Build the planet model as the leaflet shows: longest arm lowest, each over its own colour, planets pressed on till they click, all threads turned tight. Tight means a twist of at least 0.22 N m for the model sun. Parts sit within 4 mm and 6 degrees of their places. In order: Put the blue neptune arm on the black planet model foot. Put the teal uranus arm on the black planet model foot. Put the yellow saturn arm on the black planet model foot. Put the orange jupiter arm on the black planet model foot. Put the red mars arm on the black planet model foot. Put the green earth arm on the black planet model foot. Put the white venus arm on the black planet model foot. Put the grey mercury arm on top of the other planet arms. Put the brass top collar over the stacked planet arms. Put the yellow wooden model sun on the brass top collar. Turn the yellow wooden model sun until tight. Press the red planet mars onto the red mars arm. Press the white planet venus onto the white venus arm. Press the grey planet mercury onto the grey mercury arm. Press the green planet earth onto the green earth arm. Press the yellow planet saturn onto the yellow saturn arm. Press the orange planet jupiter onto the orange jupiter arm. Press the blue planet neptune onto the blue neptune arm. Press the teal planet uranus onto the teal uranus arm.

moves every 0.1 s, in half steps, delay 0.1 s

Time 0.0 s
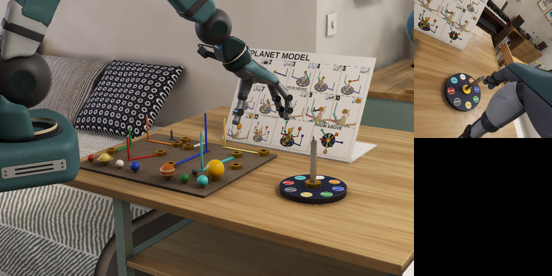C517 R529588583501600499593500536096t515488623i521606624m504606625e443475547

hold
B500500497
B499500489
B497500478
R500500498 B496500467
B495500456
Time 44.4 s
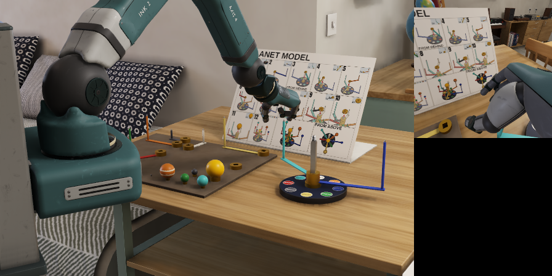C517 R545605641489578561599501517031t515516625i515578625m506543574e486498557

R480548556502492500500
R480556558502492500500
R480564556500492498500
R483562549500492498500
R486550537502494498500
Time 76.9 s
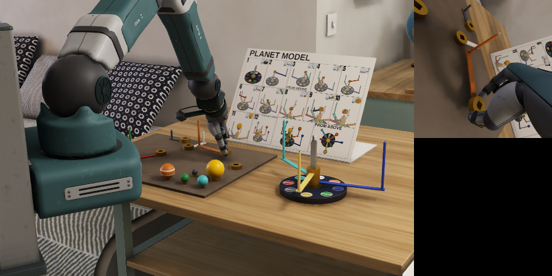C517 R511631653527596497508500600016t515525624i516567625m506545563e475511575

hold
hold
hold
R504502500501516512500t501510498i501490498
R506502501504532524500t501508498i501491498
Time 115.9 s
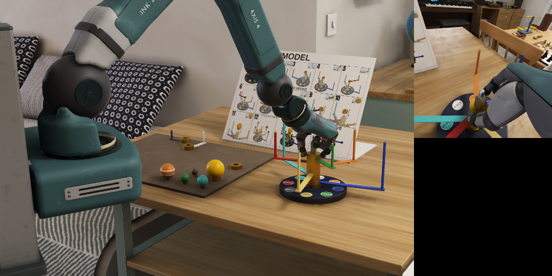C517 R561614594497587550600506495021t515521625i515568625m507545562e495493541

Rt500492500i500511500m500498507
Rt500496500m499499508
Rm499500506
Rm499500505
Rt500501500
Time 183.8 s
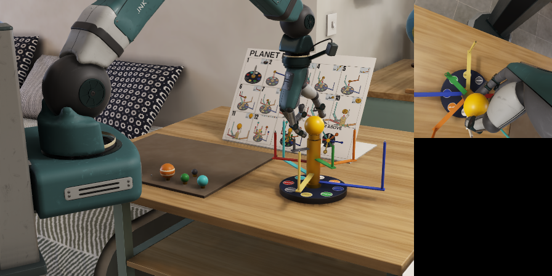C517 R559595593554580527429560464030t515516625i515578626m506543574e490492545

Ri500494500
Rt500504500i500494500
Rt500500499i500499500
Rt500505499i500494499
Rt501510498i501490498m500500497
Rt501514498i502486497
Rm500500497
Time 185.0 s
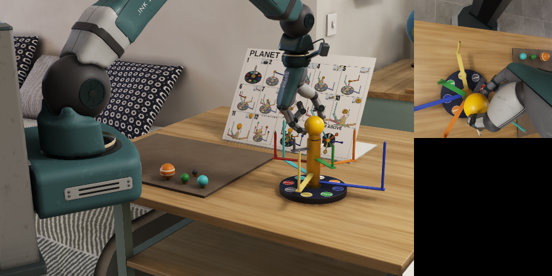C517 R559595594560580501420560498023t515520624i515573625m507543567e491494547

R504500517500614500500m500500497
R509500515500616500500
R513500513500616500500
R515500510500616498500m500501498
R516500506500616498500
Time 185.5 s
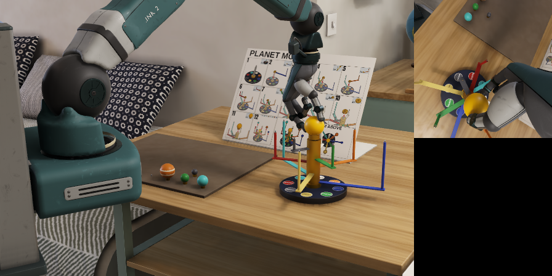C517 R560595596536580452452560564023t515520624i515573625m507543565e495501551

R518500502500616498500
R518500500500618500500
R517500496500616498500
R517500490500616498500
R515500487500616498500
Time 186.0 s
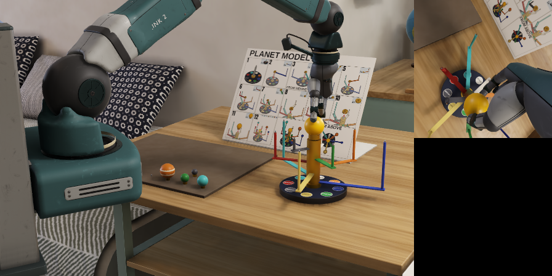C517 R562595596475580445532560573024t515520624i515573625m507544563e501507552

R512500485500616500500
R510500483500616500500
R506500482500616500500
R502500480500616500500
R498500482500616500500
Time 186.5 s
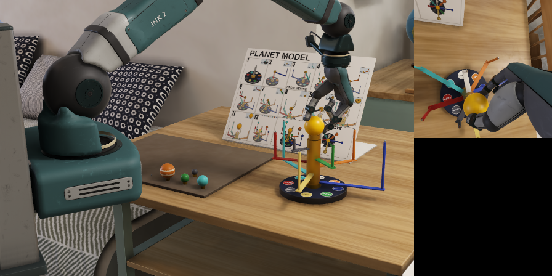C517 R563595594440580501580560498024t515520625i515573625m507544563e502503545

R494500483500614500500
R489500485500616500500
R487500487500616500500
R485500490500616500500
R484500494500616500500
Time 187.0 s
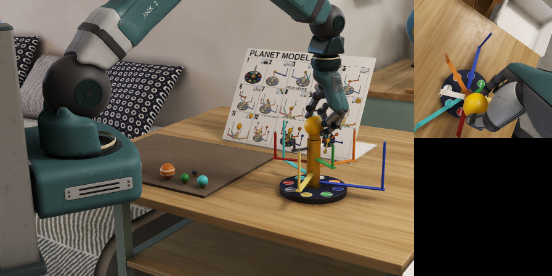C517 R562595592467580550545560434024t515520625i515573625m507544563e497496541

R482500496500616502500
R482500500500614502500
R483500504500610502500
R487500505500594500500
R491500505500572500500
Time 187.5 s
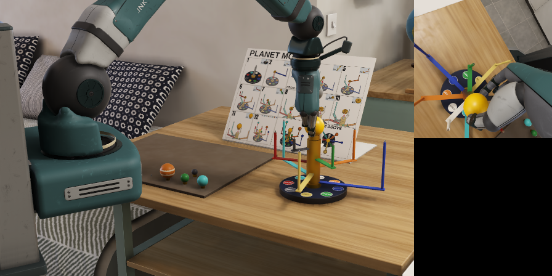C517 R560595592526580555467560428024t515520625i515573625m507544563e491491541

R495500506500546502500
R498500504500520502500
R500500502500504500500
R500500500
hold
Rt501507499i501493499
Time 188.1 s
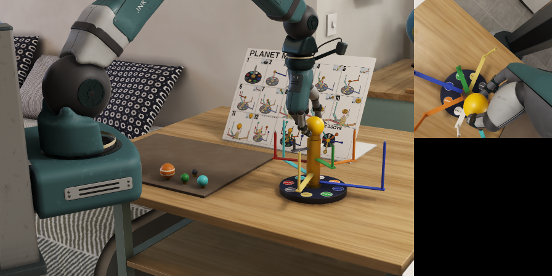C517 R560595593540580546448560440024t515520625i515573625m507544563e490491543

Rt500501500i500500501
R500498500t500498500i500502500
Rt500496500i500504500
Rt500490499i500509499m500499503
Rt500492500m500500506
Rt500495500i500505500m500500507
Rm500500506
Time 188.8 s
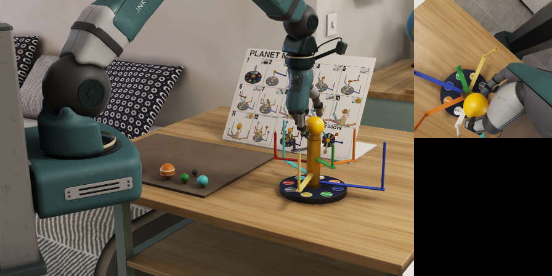C517 R559595593539580546448560440036t515512624i515581625m507544566e490491543

Rm500500505
R500498500m500500504
R502494498500488500500
R504490496500464500500
R509490495500434500500
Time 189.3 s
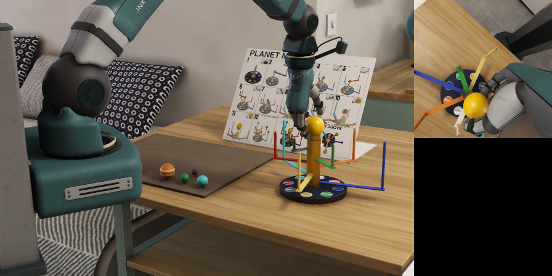C517 R560595593536580548452560436038t515511625i515583626m507544574e490490542

R513490495500410500500
R515494495500394500500
R516498500500386500500
R516500504500384500500
R515500508500384500500
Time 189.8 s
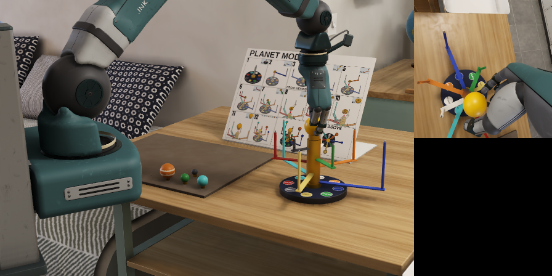C517 R561593592491580560511560421038t515511625i515583626m507544574e493492540

R513498509500384500500
R511500511500384500500
R509500513500384500500
R505500515502384500500
R500500516502384498500
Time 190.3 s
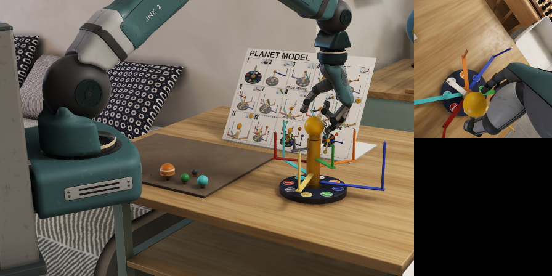C517 R563593593441580515577561480038t515511625i515583626m507544574e501501544

R498500516502384500500
R494500516500384500500
R491502513500384500500
R489500511500384500500
R487500509500384500500
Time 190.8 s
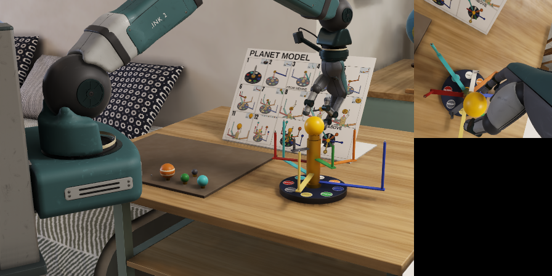C517 R562593595454580461561560552038t515511625i515583626m507544574e502506549

R485498507500384500500
R484498502500386500500
R484500498500386500500
R484500496500384500500
R487500493500382500500
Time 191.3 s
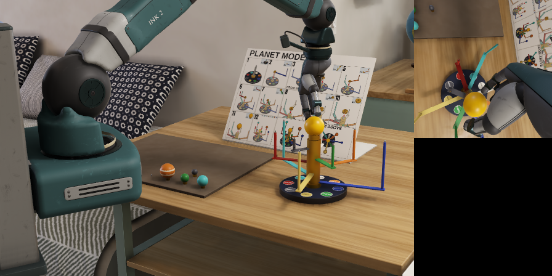C517 R560593596518580443477560576038t515511625i515583626m507544574e496502552

R487500489500384500500
R489500487500384500500
R493500487500384502500
R495502485498386502500
R500508484500390500500
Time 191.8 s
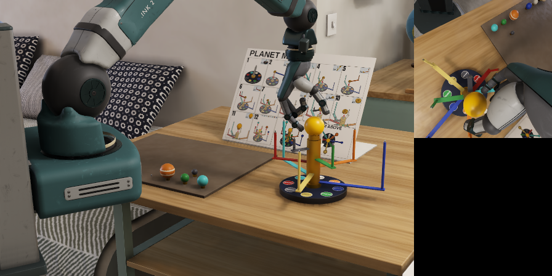C517 R559593595558580482424560524038t515511625i515583626m507544574e491495549

R501512486500406500500
R501512490500428500500
R503508494500454500500
hold
R500500500500496500500
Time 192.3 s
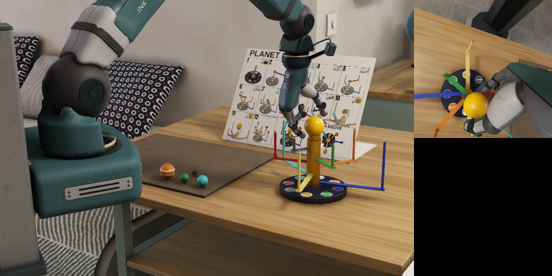C517 R559595593554580526428561465038t515511625i515583626m507544574e490492545

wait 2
Rt500504500i500495500
hold
Rt500504500
Rt500504500i500495500
Rt500504500i500495500
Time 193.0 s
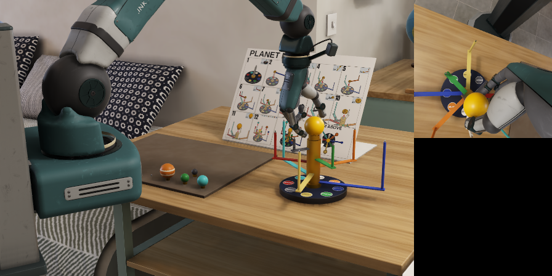C517 R559595593554580527429561464032t515514625i515578626m507544574e490492545

Rt500504500i500495500
Rt500504500i500499500
Rt500504500
Rt500500499i500498500
Rt500504499i500492499
Rt501509499i501487498m500500497
Rt501513498i502485497
R500500502500514500500m500500497
R500500504500538500500t501513498i502485497m500500497
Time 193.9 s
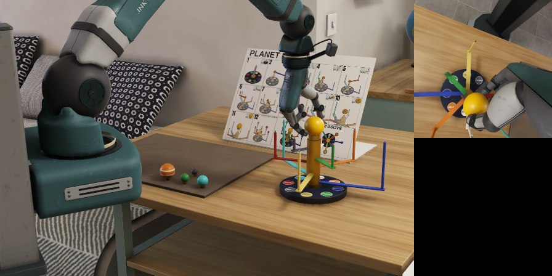C517 R559596593554580527429560464024t515520624i515573626m507544572e490492545

R499500510500566500500m500500497
R501500514500592500500m500500497
R502500516500608500500m500500497
R505500515500614500500
R509502513500616500500m500500497
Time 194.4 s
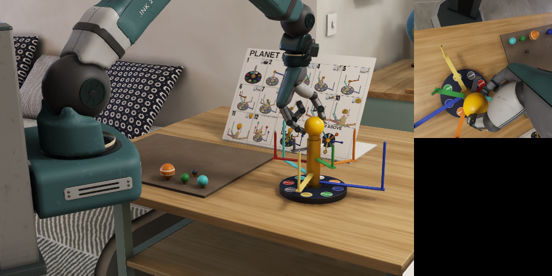C517 R559595594559580489422560515024t514520624i516573626m507544568e491496549

R511502511500616500500
R515500510500616500500m500500497
R518500506500616500500
R518500502500616498500
R516500500500616498500
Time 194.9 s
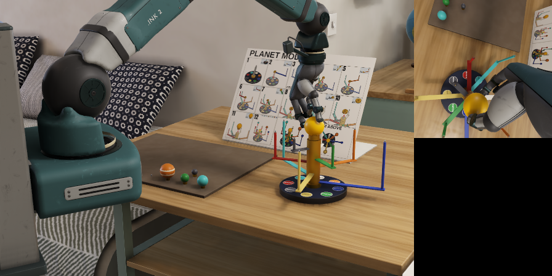C517 R560596596519580443474560575024t515520624i516573626m507544564e497504552

R517502496500616498500
R515500491500616500500t503513498m500501499
R513500489500616500500
R511502487500616498500
R508500485500616498500
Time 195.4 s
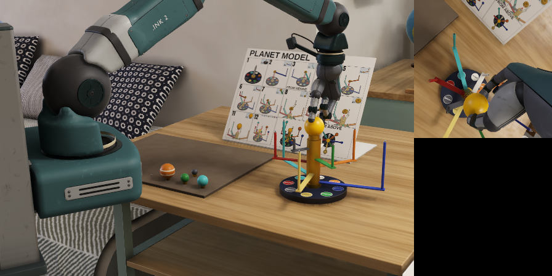C517 R562596595459580455554561559024t514520624i516573626m507545563e502508550

R504500482500616500500
R502500482500616500500
R496500483500614500500
R493502485500616500500
R491500487500616500500
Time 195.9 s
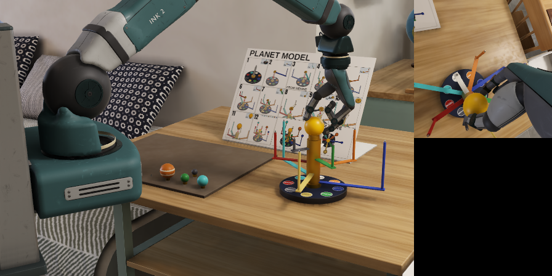C517 R563596593443580520575560474024t515520625i516573626m507545562e500500543

R487500489500616500500
R485502490500616500500
R484502494500616500500t504514497
R482500498500616500500
R484502502500614502500
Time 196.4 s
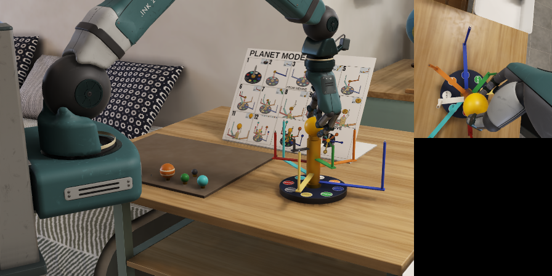C517 R561596592484580558522560423024t515520625i516573626m507545562e494493541

R485502505500610502500
R489500507500594502500
R491500507500572500500
R496500504500546500500
R500500502500520500500
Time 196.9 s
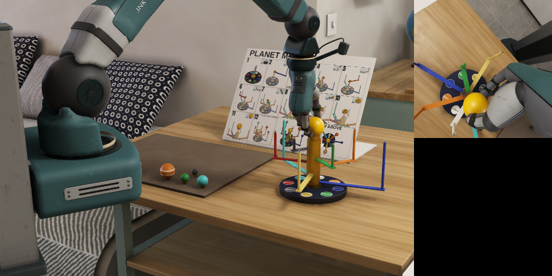C517 R559596593537579548451561437024t516520624i516573626m507545562e490491543

hold
hold
R502500500500500500500t502510498i500489498
Rt501503500i500496500
Rt500499500i500501500
Rt500497500i501503500
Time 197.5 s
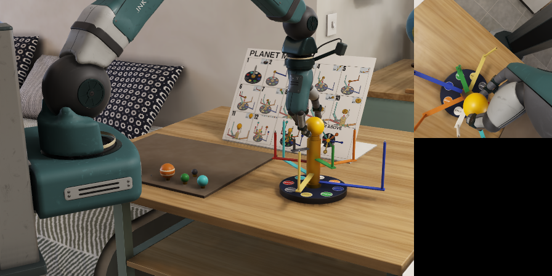C517 R559596593540580546448560440026t515519624i515574626m507545562e490491543

Rt501495500i501505500
Rt500491500i500509500m500499505
Rt500494500m500499506
Ri499504500m500501507
Rm500500506
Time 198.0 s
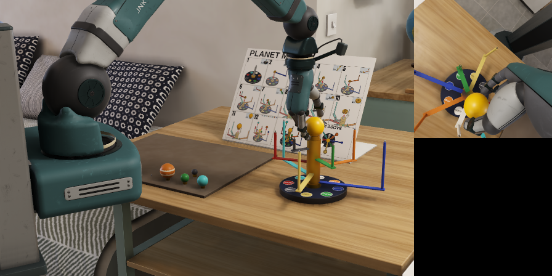C517 R560596593540580546448561440037t515511624i516583626m507544567e490491543

R500498500m500500505
Rm500499504
R500498500
R500496500500496500500m500500502
R502492498500476500500
